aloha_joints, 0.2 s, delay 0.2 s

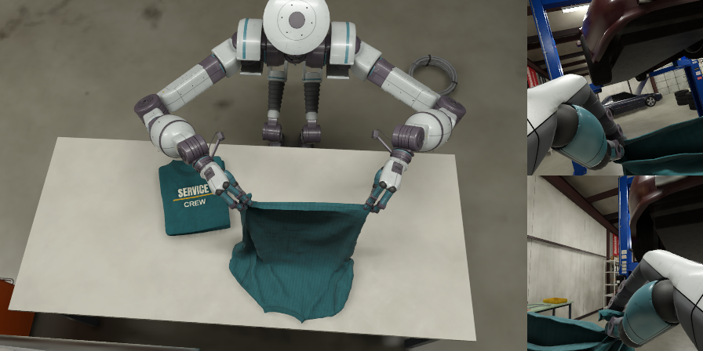R joints 117 50 -51 99 77 -34 42, 869 -127 1264, 40 75 -53, 74 7 67, 0, tips 20 46 153, 30 65 155, 5 61 155. L joints 116 58 -44 105 61 -52 43, 858 266 1262, 60 -41 -69, -74 2 -67, 0, tips 19 -49 153, 30 -60 154, 7 -58 153. Torso joints 276. Base. Camera 1399 15 2638, -41 -6 -91, -8 100 -3
[2.033, 1.013, -0.776, 1.825, 1.065, -0.900, 0.755, 0.00, 0.019, -0.049, 0.153, 0.030, -0.060, 0.154, 0.007, -0.058, 0.153, 2.046, 0.879, -0.885, 1.736, 1.347, -0.601, 0.734, 0.00, 0.020, 0.046, 0.153, 0.030, 0.065, 0.155, 0.005, 0.061, 0.155, 0.276, 0.000, 0.000, 0.000]

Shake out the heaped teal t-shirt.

[1.862, 1.255, -0.763, 2.080, 1.291, -0.873, 0.825, 0.00, 0.026, -0.080, 0.139, 0.028, -0.039, 0.144, 0.007, -0.050, 0.148, 1.906, 1.079, -0.895, 2.009, 1.486, -0.640, 0.801, 0.00, 0.025, 0.079, 0.139, 0.029, 0.043, 0.145, 0.007, 0.049, 0.149, 0.276, 0.000, 0.000, 0.000]
